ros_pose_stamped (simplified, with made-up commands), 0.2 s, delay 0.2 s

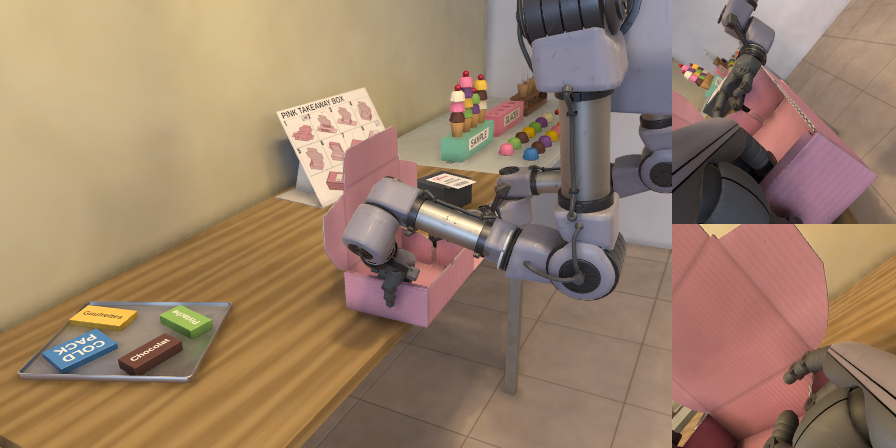R 355 -100 850, 2 98 -21, 100 -2 1, 16, tips 25 45 94, 26 110 121, 5 40 64, -11 38 58, -27 36 54. L 345 115 825, 22 -10 -97, 2 100 -9, 4, tips 15 -36 124, 21 -56 124, 5 -56 124, -12 -44 55, -28 -40 51. Base. Camera -138 1013 1387, 52 -77 -37, -84 -53 -6
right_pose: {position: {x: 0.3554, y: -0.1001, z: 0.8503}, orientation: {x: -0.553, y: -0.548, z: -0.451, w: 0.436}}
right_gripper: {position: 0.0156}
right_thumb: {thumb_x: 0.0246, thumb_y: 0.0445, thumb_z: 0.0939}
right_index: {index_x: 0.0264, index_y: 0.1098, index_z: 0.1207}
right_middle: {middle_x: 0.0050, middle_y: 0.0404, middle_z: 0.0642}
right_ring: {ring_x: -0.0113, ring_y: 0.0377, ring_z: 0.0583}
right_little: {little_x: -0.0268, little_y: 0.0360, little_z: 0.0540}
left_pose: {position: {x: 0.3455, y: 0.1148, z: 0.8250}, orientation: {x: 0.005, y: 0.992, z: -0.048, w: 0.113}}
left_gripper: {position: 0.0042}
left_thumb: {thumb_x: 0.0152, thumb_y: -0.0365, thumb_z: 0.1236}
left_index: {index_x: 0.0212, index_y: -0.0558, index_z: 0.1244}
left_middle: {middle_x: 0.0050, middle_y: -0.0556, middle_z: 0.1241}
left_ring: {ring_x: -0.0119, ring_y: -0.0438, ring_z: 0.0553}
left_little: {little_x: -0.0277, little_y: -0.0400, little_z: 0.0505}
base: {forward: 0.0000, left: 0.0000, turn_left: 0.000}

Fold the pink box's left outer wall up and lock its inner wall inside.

right_pose: {position: {x: 0.3538, y: -0.1006, z: 0.8491}, orientation: {x: -0.552, y: -0.548, z: -0.452, w: 0.436}}
right_gripper: {position: 0.0155}
right_thumb: {thumb_x: 0.0238, thumb_y: 0.0440, thumb_z: 0.0944}
right_index: {index_x: 0.0265, index_y: 0.1097, index_z: 0.1208}
right_middle: {middle_x: 0.0050, middle_y: 0.0405, middle_z: 0.0642}
right_ring: {ring_x: -0.0109, ring_y: 0.0377, ring_z: 0.0582}
right_little: {little_x: -0.0273, little_y: 0.0359, little_z: 0.0540}
left_pose: {position: {x: 0.3431, y: 0.1148, z: 0.8076}, orientation: {x: 0.003, y: 0.993, z: -0.049, w: 0.106}}
left_gripper: {position: 0.0000}
left_thumb: {thumb_x: 0.0169, thumb_y: -0.0536, thumb_z: 0.1176}
left_index: {index_x: 0.0212, index_y: -0.0507, index_z: 0.1218}
left_middle: {middle_x: 0.0050, middle_y: -0.0505, middle_z: 0.1216}
left_ring: {ring_x: -0.0118, ring_y: -0.0435, ring_z: 0.0558}
left_little: {little_x: -0.0274, little_y: -0.0397, little_z: 0.0506}
base: {forward: 0.0001, left: 0.0001, turn_left: 0.000}
